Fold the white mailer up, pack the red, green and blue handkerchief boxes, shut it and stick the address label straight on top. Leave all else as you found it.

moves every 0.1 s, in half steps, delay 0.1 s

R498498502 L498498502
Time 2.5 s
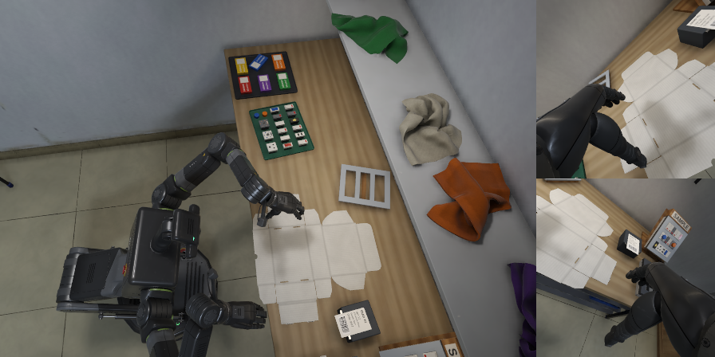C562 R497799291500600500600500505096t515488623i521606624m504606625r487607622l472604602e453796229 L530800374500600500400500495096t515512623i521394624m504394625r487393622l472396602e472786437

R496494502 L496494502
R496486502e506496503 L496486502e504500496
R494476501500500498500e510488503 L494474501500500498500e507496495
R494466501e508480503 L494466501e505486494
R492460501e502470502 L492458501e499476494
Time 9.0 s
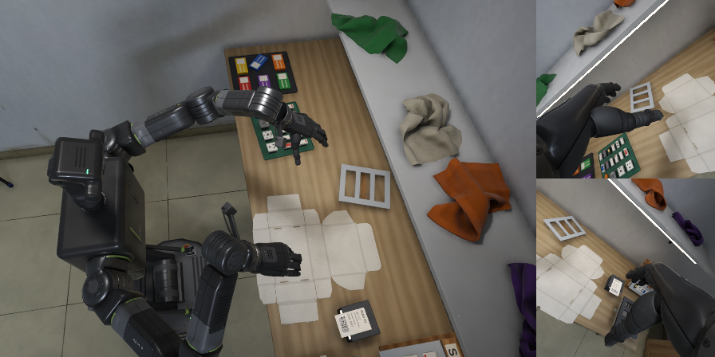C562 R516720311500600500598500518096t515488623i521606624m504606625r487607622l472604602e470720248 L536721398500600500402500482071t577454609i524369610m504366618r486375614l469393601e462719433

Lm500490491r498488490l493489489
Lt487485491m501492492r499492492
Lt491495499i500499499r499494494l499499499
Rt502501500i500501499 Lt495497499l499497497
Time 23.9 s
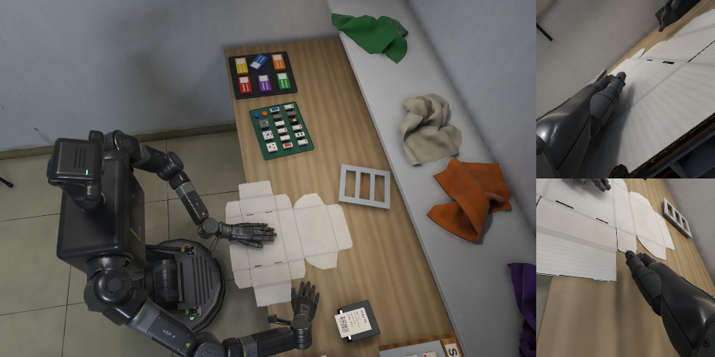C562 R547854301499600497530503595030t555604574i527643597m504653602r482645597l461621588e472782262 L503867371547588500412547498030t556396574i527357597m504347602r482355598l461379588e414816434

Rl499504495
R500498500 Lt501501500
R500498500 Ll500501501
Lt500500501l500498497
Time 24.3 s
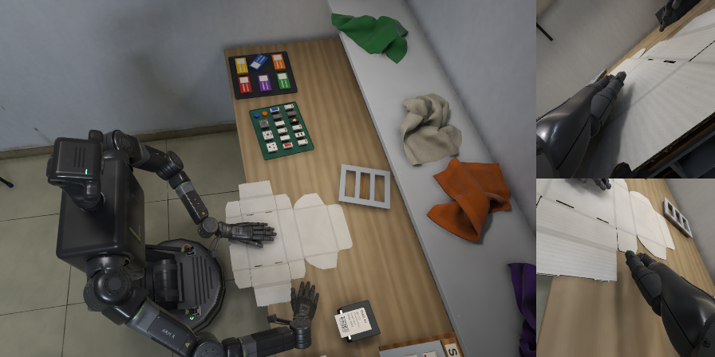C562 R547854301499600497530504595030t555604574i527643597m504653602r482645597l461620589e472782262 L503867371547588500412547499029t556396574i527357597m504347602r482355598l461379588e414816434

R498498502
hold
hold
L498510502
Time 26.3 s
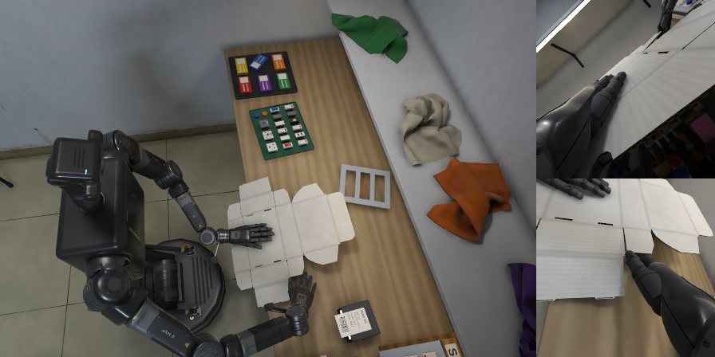C562 R544851310501600495529505596030t555604574i526643597m504653602r482645597l460621588e471782260 L508871372575566505434575503030t556396574i527356596m504346601r482355597l460377585e414819425

R476428516480488482500 Lm500501501l500500501
R477432530478488478500e501460470 Ll500500502
R478440542480486478500 Lt499500500m500501502l500501502
R482454558488484483500
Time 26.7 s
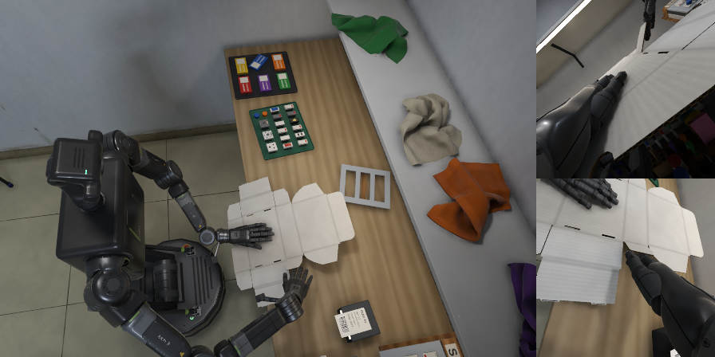C562 R541838312514597482523515596030t555604574i526643597m504653602r482645597l460621588e470775252 L508871372575566505434575503030t557396574i527356596m504346601r482355597l460376583e414819425

R489468565493482491500 Ll500501501
R498486574494480495500i501501499l500499500 Li499501501m500501501
R505500573494480497500 Lt500500501i500501501m501500500r500501501
R505514565496484500500 Lm501500500
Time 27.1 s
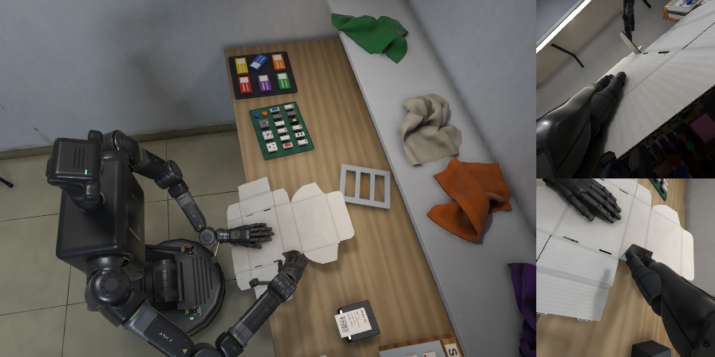C562 R539831324525594477514520597029t555604574i527643597m504652604r482645597l460621588e473773256 L508871372575566505434575503030t555396574i527356597m504346602r482355597l460377585e413819425

R505520553498490500500m501502498l499504495 Lm500501501
R503516530m501502498 Lm499500500
R501506512500498500500 Lt501500500
R497492490500502500500m501501498 L499502506499500506500
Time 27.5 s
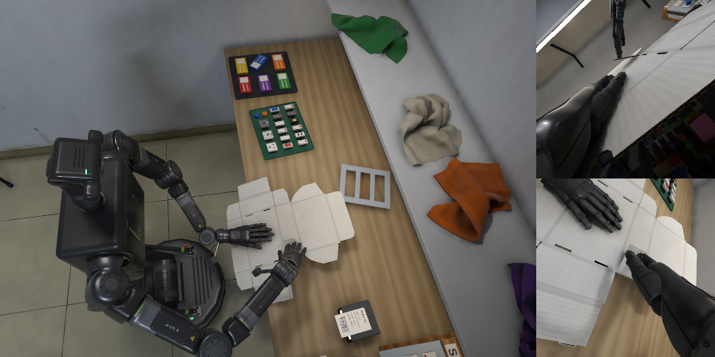C562 R540835334527594477506522597030t555604574i527644596m505654602r482645597l460620589e477775265 L508871372575566505434575503029t556396575i527357597m504347602r482356598l460377585e413819425

R495484475502504500500m500501498 L496502504499500514500t501501500
R494480465502506500500m500500499 L494502503498498520500
R494482463502506500500 L492500503496498524500t498500500e494496517
R495488467502508500500m500499501 L489500505495500526500t497499500e496494520
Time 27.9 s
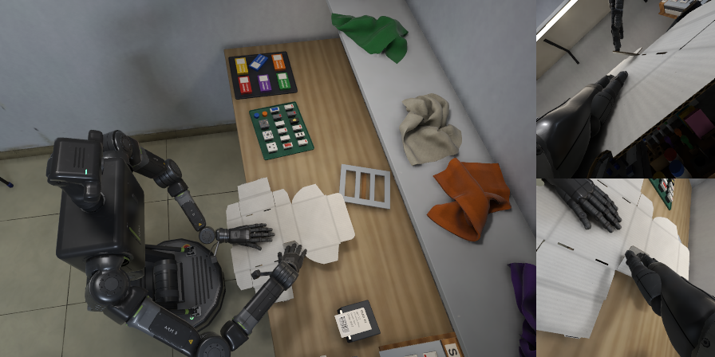C562 R539832329526594478509521597030t555604574i527644596m505654600r482645597l460621588e475774260 L507871372569573505427569502031t559397574i527357597m504346602r482356598l460377585e412819427

R497492472502508500500 L490500503495500526500e498494520
R496492478502508500500m500500501 L490500499495500526500t498500500
R496490481m500500501 L490496499495500526500t501501500
R488488485500504500500 L490488501498500522500t502501500r500500499
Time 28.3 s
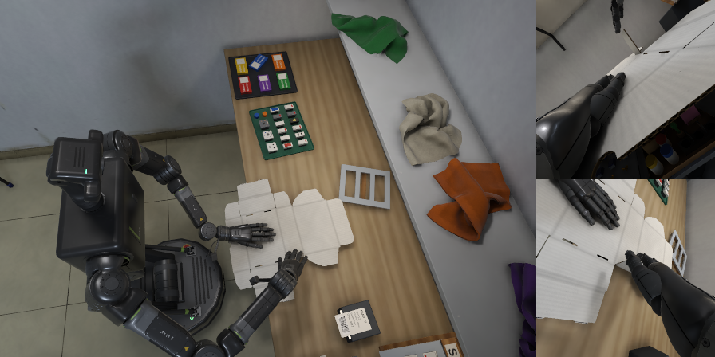C562 R539831324525594478513520597030t555604574i527644596m505654601r482645597l460621588e473773256 L505871372557582502418557499029t554396574i527357597m504346602r482355598l460377585e412818430

R477490490500504502500 L491476505498502518500t504501500
R462496498504510502500 L491458527500506516500t505501500r500499499
R449504509508516505500 L488444555504512519500t499499500i500499500r500499500
R438514520513524509500 L483440589507520529500t498499500e514434616
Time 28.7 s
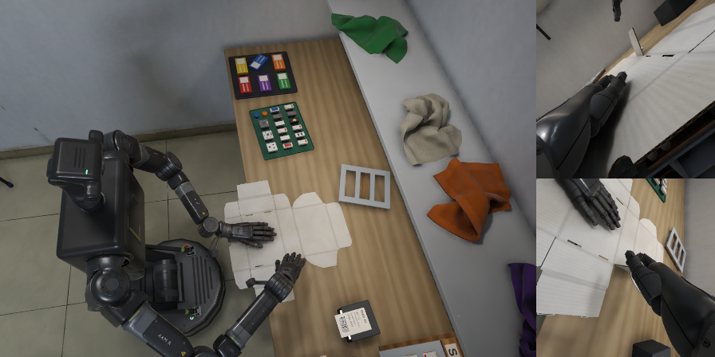C562 R534830322523595478518518597030t555604574i527644596m505654602r482645597l460621588e470773251 L503866375544590500410544501031t558397574i527357597m504346602r482355597l460377585e412815439

R435520527515532512500 L479440610506526537500e524404637
R432526531517536514500 L479440625508530541500e526380639
R432530533519538514500 L479442628508532541500e519366627
R434532535521538512500 L483446627508532541500
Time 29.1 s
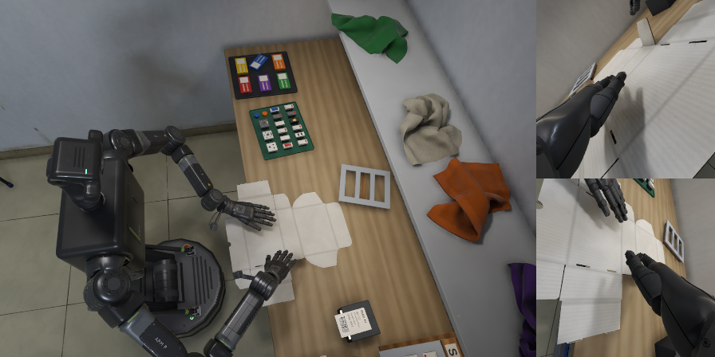C562 R523833327513598483535511593030t555604574i527644596m505654602r482645597l460621588e466776248 L499857393525597499405525517030t556396574i527356597m504346602r482355597l460377585e416800459

R440534538521538508500 L487452621506532539500
R447542547522538500500 L502464617507532531500
R454550558523540494500 L517478610506534523500
R460560572526542485500 L535494604502536516500
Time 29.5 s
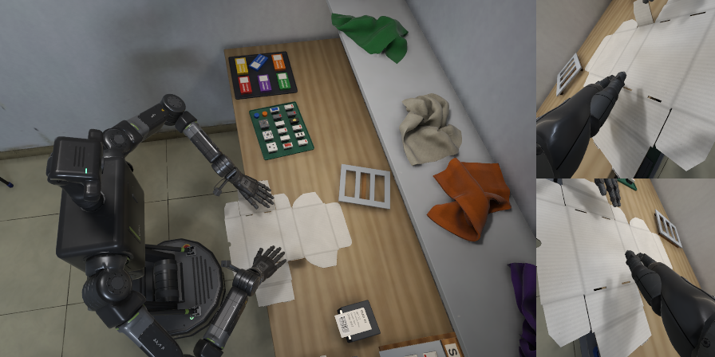C562 R511841335505600495557501582030t555604574i527644596m505654602r482645597l460621588e460783247 L496848416501600502408500539030t556396574i527356597m504346602r482355597l460377585e418776476

R471564582527544477500 L548504597499536510500
R481568587527544471500 L557514586498536502500
R485570591525542468500 L564520579498538498500
R487568587524540466500 L563524571496536496500
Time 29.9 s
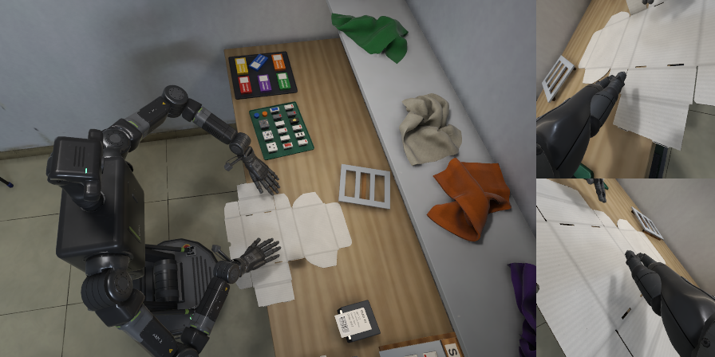C562 R506853351518598510577479561030t555604574i527644596m505654602r482645597l460621588e447804258 L505848436494600504420493559030t556396574i527356597m504346602r482355597l460377585e423769476

R488566581521540468500l500499500 L559524566496534496500
R487558569519534472500e405560617 L551520555499528494500
R490536543512520483500 L531510533500518496500
Rl499504495
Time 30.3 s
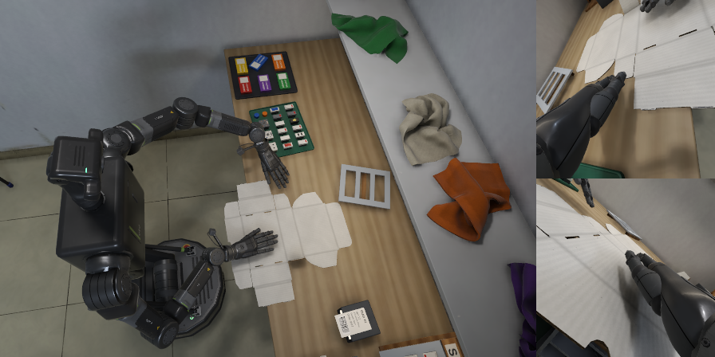C562 R504866367541590516583456534030t555604574i527644596m505654602r482645597l461619590e426822282 L517853449497600502435497576030t556396574i527356597m504346602r482355597l460377585e434776467

hold
hold
hold
R500498500
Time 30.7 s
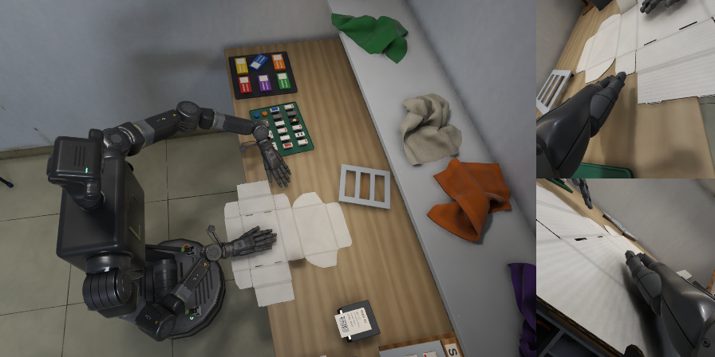C562 R504867369544588517583453531030t555604574i527644596m505654602r482645597l460620589e424823285 L518854451498600503437496578030t556396574i527356597m504346602r482355597l460377585e436776465

hold
L498500498
R500498498
L498498496
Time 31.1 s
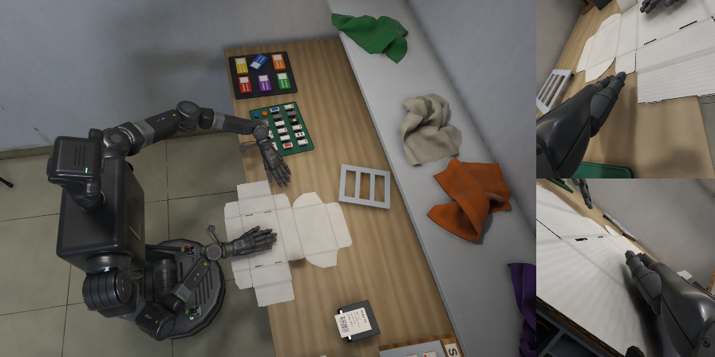C562 R504867369544588517582453531030t555604574i527644596m505654602r482645597l460620588e424823285 L518854451498600503437496578030t556396574i527356597m504346602r482355597l460377585e435776465

hold
hold
R500510498500498500500
R500520498
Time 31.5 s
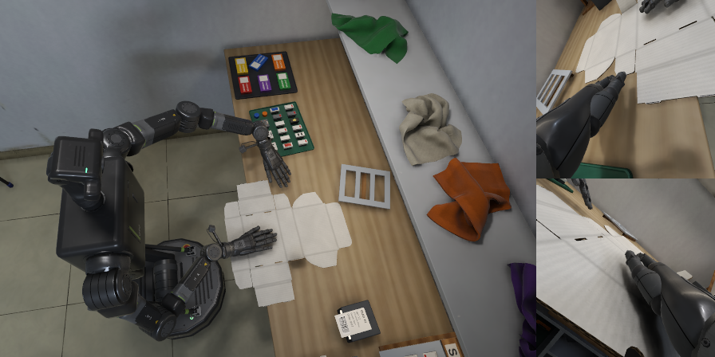C562 R504867369544588517582453531030t555604574i527644596m505654602r482645597l460620588e424823285 L518854451498600503437496578030t556396574i527356597m504346602r482355597l460377585e435776465

R500524498500496496500
R502520498501498490500
R504512498504498484500l500502497
R506510499504500478500t498501500l500502497
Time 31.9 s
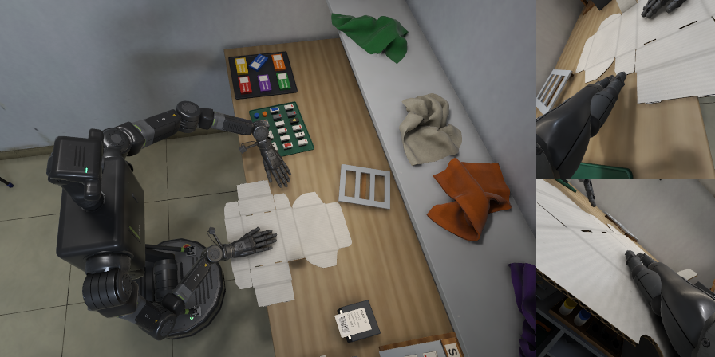C562 R505871369546587518580450533030t555604574i527644596m505654602r482645597l460621588e424823286 L518854451498600503437496578030t556396574i527356597m504346602r482355597l460377585e435776465

R508510499505500474500l500502497
R510510499505500472500t500500501l500502497
R512510499507500473500t499500501l500502497 L497498494
R512508499507500475500t500500501l500502497 L493498485500498500500
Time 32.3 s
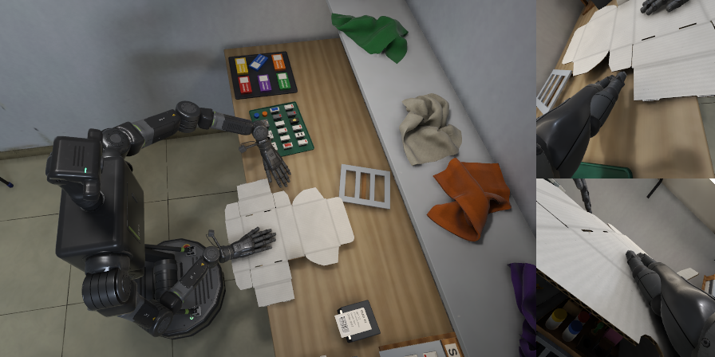C562 R507871370560578520571437531029t554604574i527644596m504654602r482645597l460622587e421824289 L518854451498600503437496578030t556396574i527356597m504346602r482355597l460377585e435776465

R510508497504500478500t501500501m500500499l500501497 L492500477500496500500
R508508497502498484500l500501497 L495498467
R506508497501498490500m500499500l500501496 L500492460
Rm500499501r500499501 L503480456502500498500
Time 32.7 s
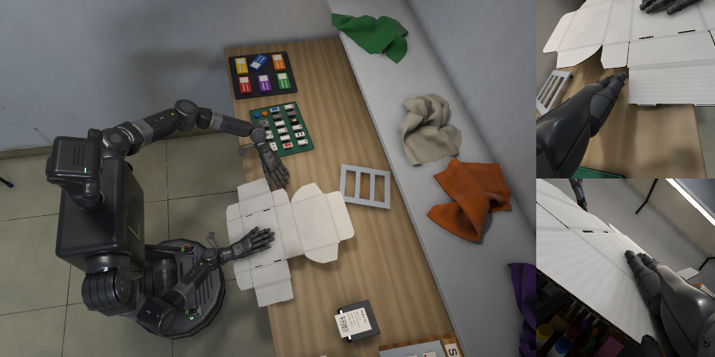C562 R509871371571566523560425529030t556604574i527644596m504654601r482645597l460623586e425823290 L517854446498600503436497577030t556396574i527356597m504346602r482355597l460377585e433776467

Ri499499501m500500501l501501496 L498460466508504497500
Rm500501500l500500501 L490440479517508494500i499502502e487452533
Rm500499502l500499503 L486428482525510493500
Ri500499502r501498502l500497504 L486426476529512491500
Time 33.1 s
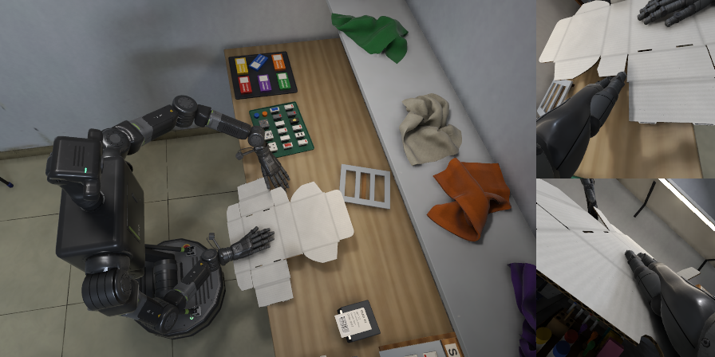C562 R509871371572565524559424528031t556604574i527644596m504655600r482646596l460624583e426823290 L516846441501599511438492578029t556396574i526358599m504346602r482355597l460377585e431768472

Ri500498502r501498503l500499501 L492434461527512489500i501499498
Ri500498502m500499501 L499442450525514489500
Rl500501499 L510456439519516490500i502497496
Rr501499501l500500501 L521470432511520495500
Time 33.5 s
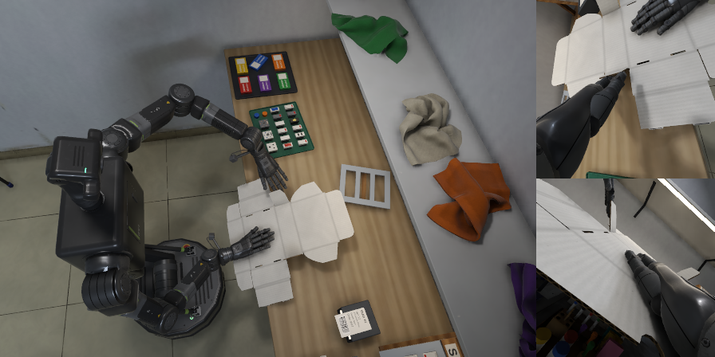C562 R509871371572565524559424528030t556604574i526644596m504654601r482645597l460623585e426823290 L514835435509596526443483580029t556396574i526359599m504346602r482355597l460377585e431762474

Rm500498502l500500501 L529490431506520499500m501499499
L535506435504520500500i500499500m501499498
Rr501498502 L532516447504516500500m501499498
L524520460i499501501m501498498
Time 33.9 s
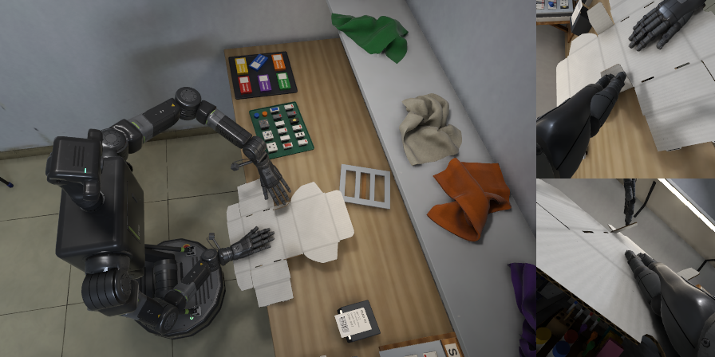C562 R509871371572565524559424528029t556604574i526643597m504654602r482645597l460623585e426823290 L519831423515594531453479586030t556396574i528356596m504347603r482355597l460377585e439762468

R503508494 L512516477m501498498
R503508494498500502500 L505506492
R501508494497502510500 L493492511500498500500m501498498
R497508492494502517500r500499501 L485480525500496500500m501500499e482482522
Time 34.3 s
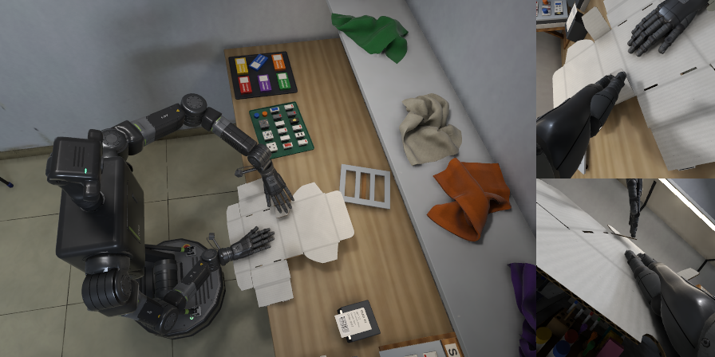C562 R509871371572566524559425529029t556604574i526643597m504653602r483645598l460623585e426823290 L522834418516594531456479587030t556396574i527357597m504346601r482355597l460377585e443764464

R495506491494500521500i501499502 L481480532498494500500
R493506491494500523500 L483484530498492500500m500502501
R493506491493500525500 L483490528498492500500m499501501
R493504491493500525500i500498502 L486492523498492500500
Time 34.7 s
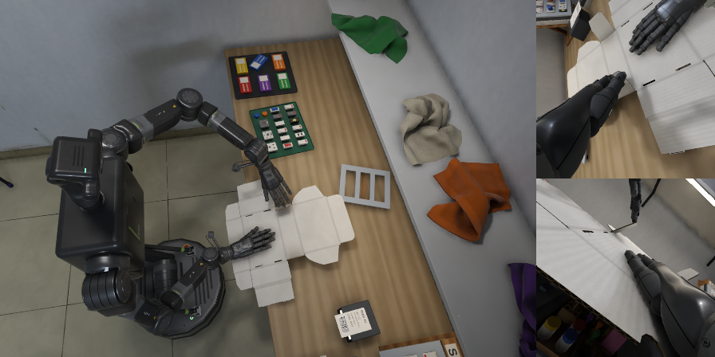C562 R507871370563575522569434530029t556604574i527643597m504653602r483644598l460623585e421824289 L519831423515594530453480586030t556396574i527357597m505346601r482355597l460377585e439762469

R493504491493500525500t499500501i499497503 L488492519498494500500
R493500493494500523500m500499501 L491492513498494500500
R495488491494500519500i500500499m500501500r500501500 L483490504
R497474490494496516500t500499500r500501499 L470492497500496502500
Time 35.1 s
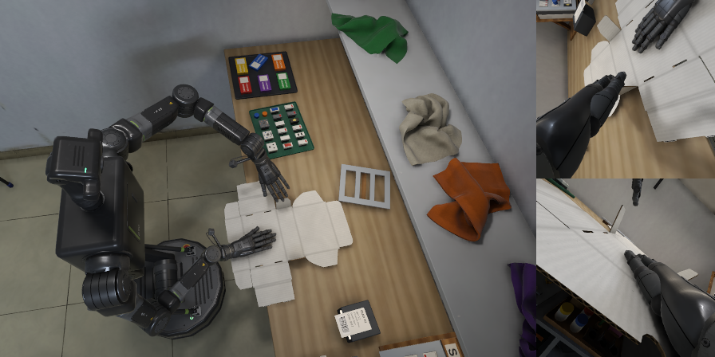C562 R505871370548586518579449533029t556604575i527642599m504652603r483644598l460623585e420824288 L516830428514594530449481584029t556396574i527357597m504347602r482355597l460377585e434761473

R497460486492486515500i500502498 L448502483495490506500
R496452481488472519500t500500499e578468428 L430514473491482509500
R495452473481460524500m500501499e610446411 L416528461487476513500
R495456469477452528500e630426411 L410534457484472514500
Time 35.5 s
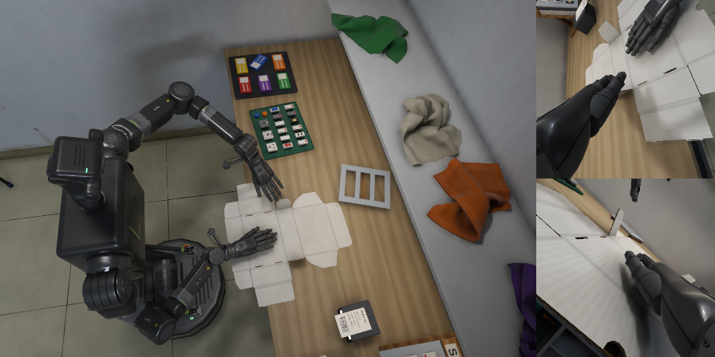C562 R504865367538591517581459542031t556603575i527644597m504654602r483645598l460623585e427821280 L507831425509596528444482581029t556396574i527357597m504347602r482355597l460377585e430761475

R495460469475448530500m500501498e632412427 L406540452482468514500
R499462472475444530500e626402445 L407542450481466510500
R508462483477444524500e616400470 L405544446481468504500
R517464494482442520500m500501498e604402491 L401544442482468498500
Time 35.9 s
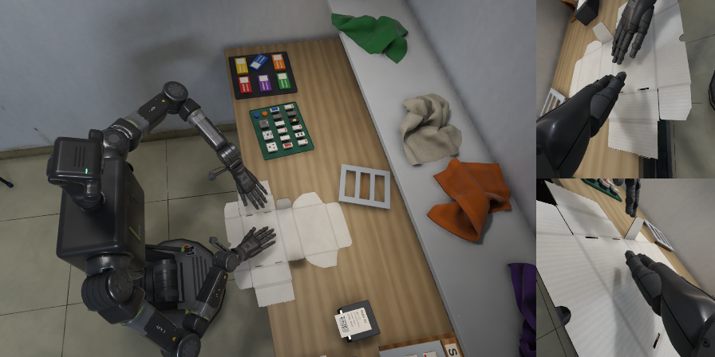C562 R502857361513599509563485576029t555604574i527644597m504652604r483645597l460623585e457801264 L487839415496599515428486568029t556396574i527357597m504347602r482355597l460377585e420767479

R528466505486440515500m500501498 L396548433483466492500
R537468514491438509500m500502497 L397548429483466486500
R544470525495438506500 L399548423484466478500
R549472531498440502500m500503496 L403546424485466474500
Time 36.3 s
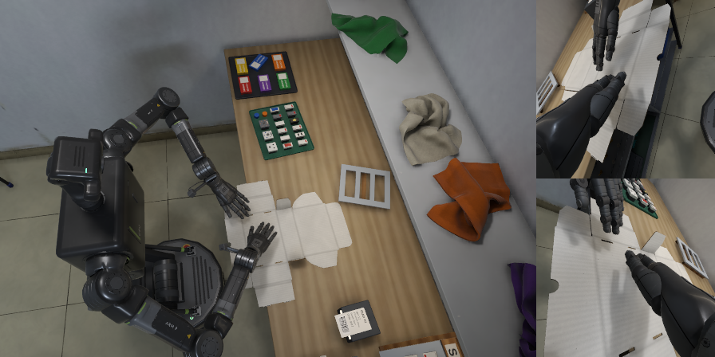C562 R508851362502600502528497596029t555604574i527644597m504651606r483645597l460623585e473785269 L467849402499600503414498551029t556396574i527357597m504347602r482355597l460377585e407780478

R551474535498438502500 L402548419485466472500e414600453
R551474535500438500500 L400548421485466472500e410598440
R535478528502454500500 L426532440490474479500
L463514470
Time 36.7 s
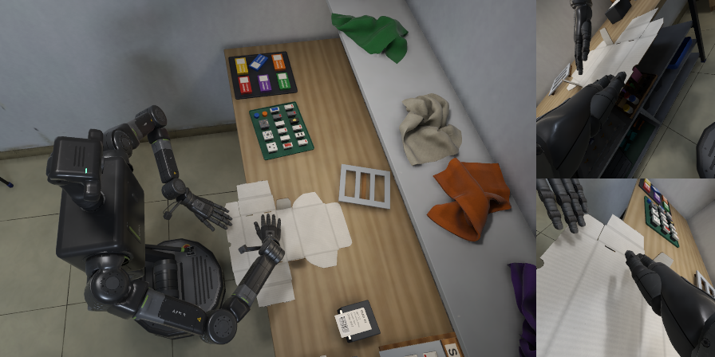C562 R516847368500600501493499600029t555604574i527644597m504651606r483645597l460623585e479782281 L451857388515599495407516532029t556396574i527357597m504347602r482355597l460377585e394794471

R502496500500494500500 L495500493500498496500
hold
hold
Rt502500500i500499501
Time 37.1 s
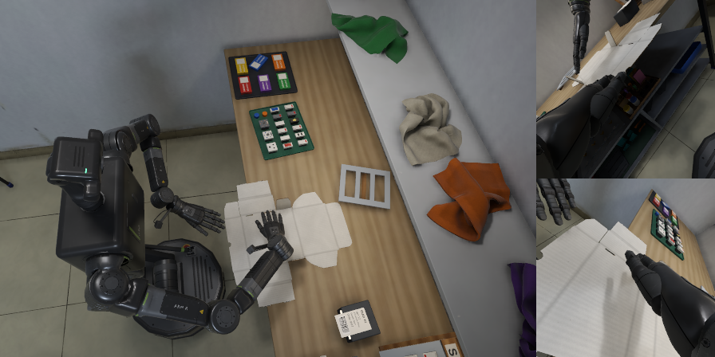C562 R518846370500600502482498598029t555604574i527644597m504651606r483645597l460623585e481781286 L446859384520598494406521527029t556396574i527357597m504347602r482355597l460377585e389799467

Rt516486508i499493508m500499500r500499501 L500500500
Rt522459527i497484516m500486511r501491509l501498503
Rt506430542i495469523m500473516r503478518l504496505
Rt466411543i496470519m500462515r504472519l508489511
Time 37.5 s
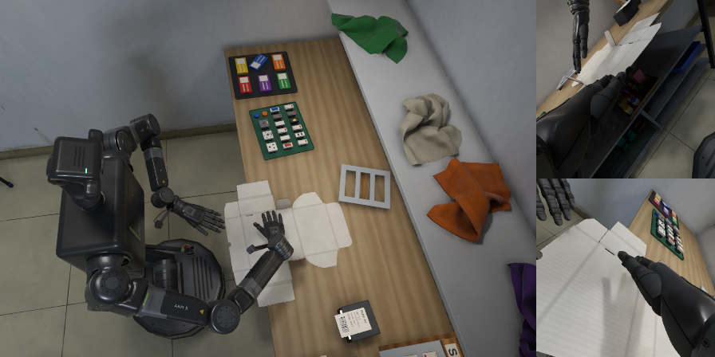C562 R518846370500600502482498598042t575580590i525632609m504642614r483640603l461622587e481781286 L447859385520598494406521527029t556396574i527357597m504347602r482355597l460377585e389799467

Rt444423525i497479511m500473508r503480512l510484514
Rm500485503r502483507
Rt477477497m500494500r501489504
Rt491491498m500497500
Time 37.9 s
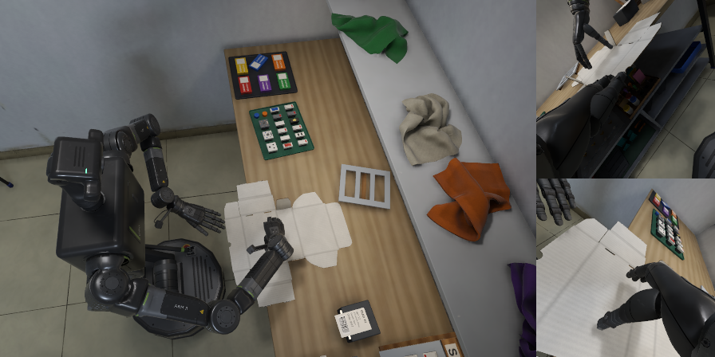C562 R519846370500600502482498598096t524494625i521606624m504609625r487611620l471606601e481781285 L447859384520598494406521527029t556396574i527357597m504347602r482355597l460377585e389799467

Rl501500500
Rt494498499
Rt496500500
R498508498 L498520482498498496500
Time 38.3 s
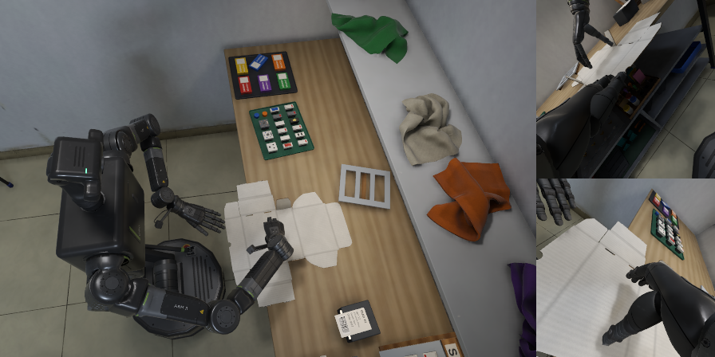C562 R519846370500600502482498598096t517488623i521606624m504607625r487607622l472602604e481781285 L447859384520598494406521527029t556396574i527357597m504347602r482355597l460377585e389799467

R500524498 L497554455497494490500
R500536496 L498578439497492486500
R500536496 L502576444497492488500e491556429
R498530498 L514560463497494490500e503536450
